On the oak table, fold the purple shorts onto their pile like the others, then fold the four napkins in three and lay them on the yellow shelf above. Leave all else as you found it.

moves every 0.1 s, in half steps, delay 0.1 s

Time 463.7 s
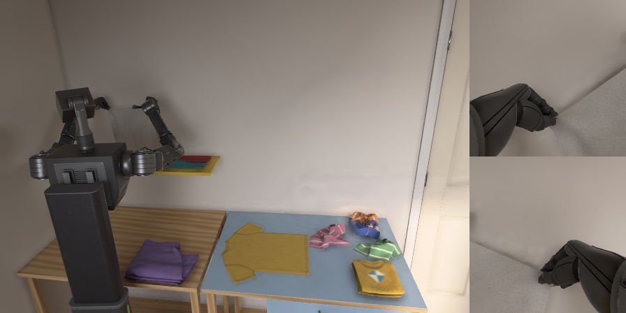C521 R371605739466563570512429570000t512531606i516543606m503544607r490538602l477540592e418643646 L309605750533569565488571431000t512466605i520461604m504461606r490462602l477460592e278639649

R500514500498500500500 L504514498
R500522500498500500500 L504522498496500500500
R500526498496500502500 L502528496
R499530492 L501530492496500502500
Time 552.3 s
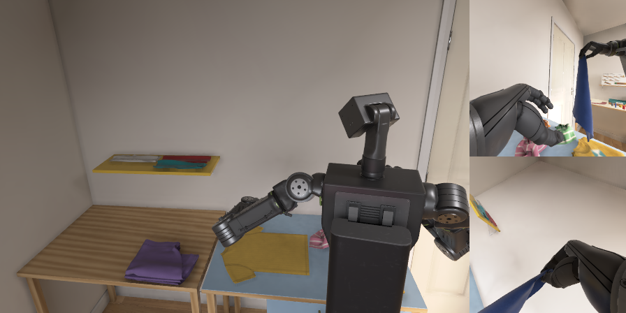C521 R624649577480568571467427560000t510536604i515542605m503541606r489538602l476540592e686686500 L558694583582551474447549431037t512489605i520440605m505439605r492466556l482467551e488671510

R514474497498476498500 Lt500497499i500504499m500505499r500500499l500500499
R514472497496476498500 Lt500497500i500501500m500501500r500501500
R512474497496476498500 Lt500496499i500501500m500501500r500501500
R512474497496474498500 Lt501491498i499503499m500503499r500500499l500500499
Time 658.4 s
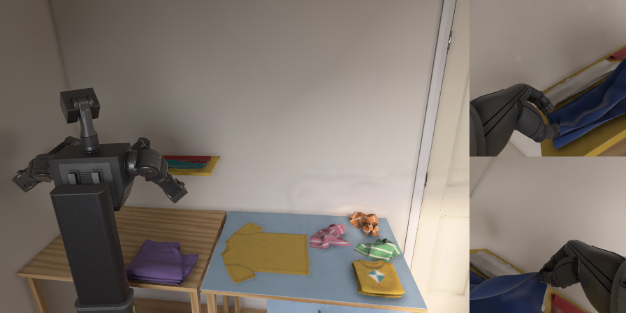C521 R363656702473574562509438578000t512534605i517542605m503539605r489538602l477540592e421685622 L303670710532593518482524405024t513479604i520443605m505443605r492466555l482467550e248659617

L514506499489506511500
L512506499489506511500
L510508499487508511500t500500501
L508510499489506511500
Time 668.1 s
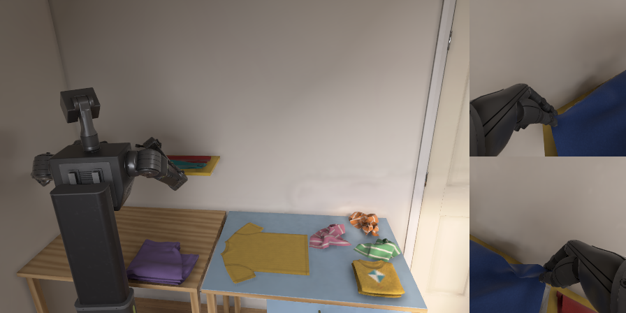C521 R371670732474583549515453587000t512534605i517542605m503539605r489538602l477540592e421673632 L305671738538584539485547413000t513468606i521458606m507457607r492464547l482465543e262659631

R498490478506500499500 L498494484506500499500
R499490474508500499500 L498494480508500499500
R499490472508500499500 L496494478508500499500
R497492472508500499500 L498496478508500499500
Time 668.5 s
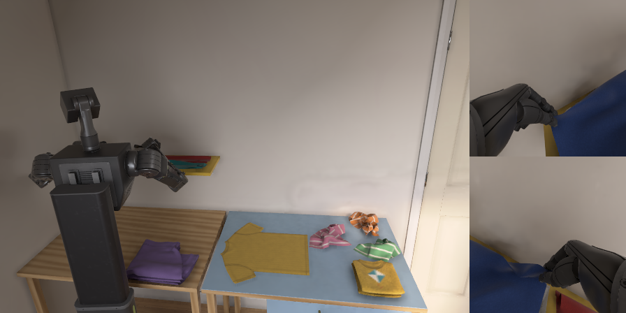C521 R370669729474581552515450585000t512534605i517542605m503539605r489538602l477540592e422675631 L304671736539582542485550415000t513468606i521458606m507457607r492464547l482465543e260660628

R497492472508500499500 L498496478510500499500
R497496470508500499500 L496498478508500497500
R499496470508500499500 L498498478508500497500
R497496470508500499500 L498500478508498499500
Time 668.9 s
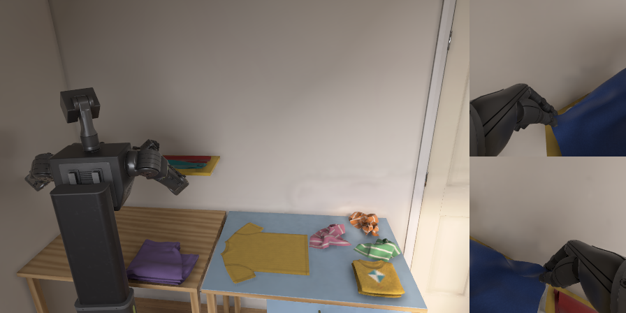C521 R369668724475579556515446583000t512534605i517542605m503539605r489538602l477540592e423678628 L304670733539580546486555417000t513468606i521458606m507457607r492464547l482465543e257663624

R497496470508500499500 L498500478508498499500
R497496470508500499500 L498500478508496499500
R497498470508500499500 L498502476508496499500
R499498472508500499500 L498500476508496499500
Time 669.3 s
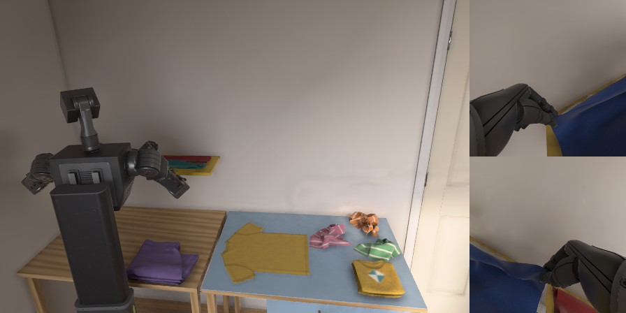C521 R369667719476576560514442580000t512534605i517542605m503539605r489538602l477540592e424681625 L303671730539577550488559420000t513468606i521458606m507457607r492464547l482465543e255665621

R497500472506500499500 L498500476508498499500
R497502472506500499500 L498502478506498499500
R497506470506500499500e510512485 L500502478506496499500
R497508472506500499500 L500504478506496499500
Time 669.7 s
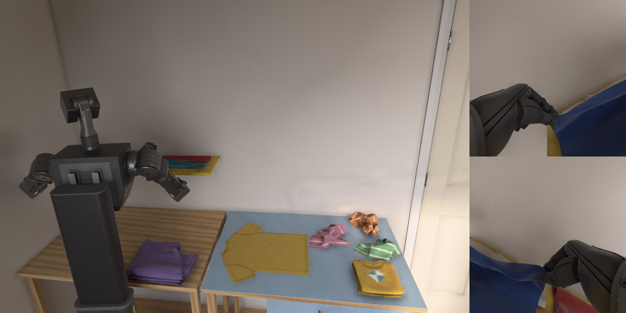C521 R368667715476574563514438578000t512534605i517542605m503539605r489538602l477540592e425684621 L302671727539574554489562422000t513468606i521458606m507457607r492464547l482465543e254668616

R499510472506500499500 L500504478506496499500
R497510472506500499500 L500506478508498501500
R497510472508500499500 L498508478508498501500
R497512472508500499500 L498508478508496501500
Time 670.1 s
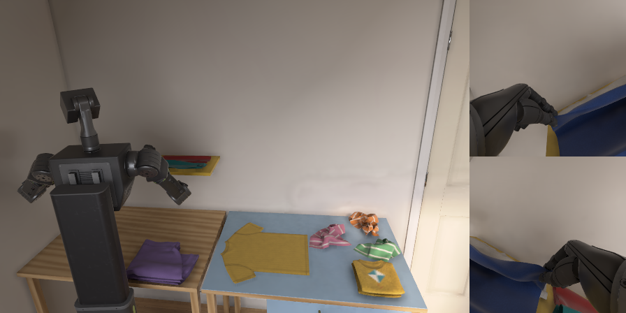C521 R367669710477571566513435575000t512534605i517542605m503539605r489538602l477540592e426686618 L302672723538572558492565425000t513468606i521458606m507458607r492464547l482465543e253672612

R497512474508500499500 L498508478506496499500
R498514476506500499500 L500508480506498499500
R498514478506500499500 L500508480506498499500
R500510482 L502506484
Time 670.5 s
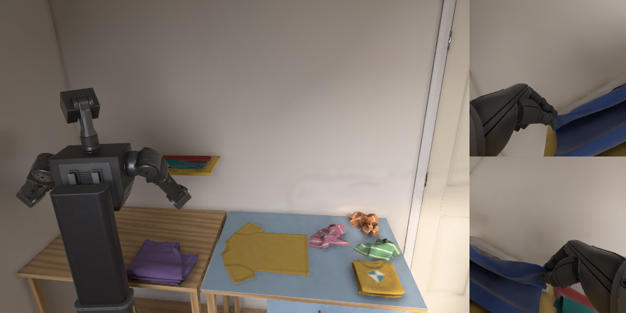C521 R366671706478569569513431572000t512534605i517542605m503539605r489538602l477540592e426689614 L301673719537569562493569428000t513468606i521458606m507458607r492464547l482465543e254676608

R499508488504500500500 L501506488504498500500
R501504492
L502500496502500500500
hold
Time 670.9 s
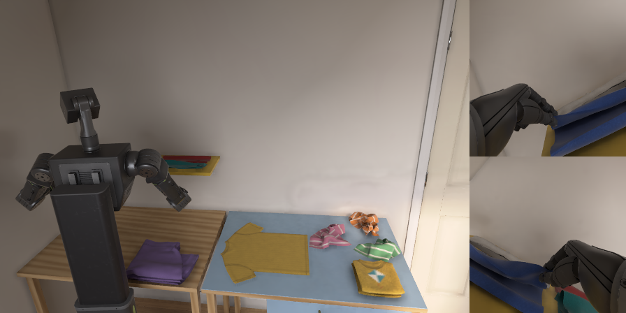C521 R366673704478567571512430570000t512534605i517542605m503539605r489538602l477540592e426691611 L300675718536567564494570429000t513468606i521458606m507458607r492464547l482465543e254678606

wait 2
R502500496502498500500 L503498494502500500500
R503502492504498498500 L503498494504500500500
R501504488508498499500 L501500492506500499500
R499506486510500499500 L501502490508500499500
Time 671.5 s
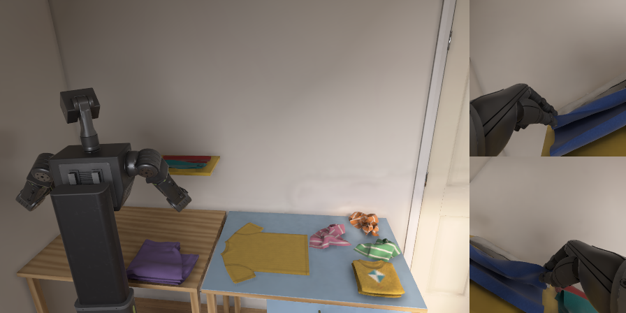C521 R366673703478566572512429569000t512534605i517542605m503539605r489538602l477540592e427691611 L301675717537567565494571430000t513468606i521458606m507458607r492464547l482465543e254678605

R500506484510500499500 L499502488510500499500
R500506482510500499500 L499502488512500499500
R500508480510500497500 L499504488512500499500
R498508480512500497500 L499504488512500499500
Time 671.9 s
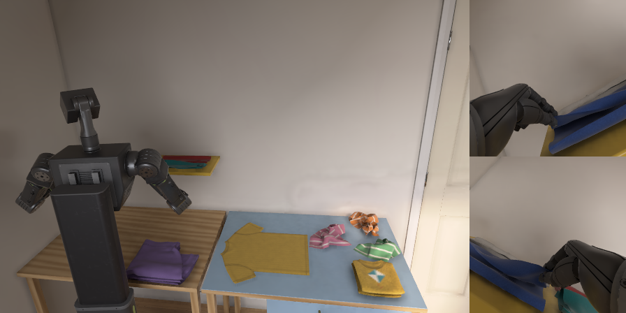C521 R366674701478562575511425565000t512534605i517542605m503539605r489538602l477540592e427693607 L300675716537563569495575434000t513468606i521458606m507458607r492464547l482465543e255680603

R498508482512500499500 L501504488510500499500
R500508484510500499500 L501504490510500499500
R499506486508500499500 L501504492508500499500
R501504490506500499500 L501502494506500501500
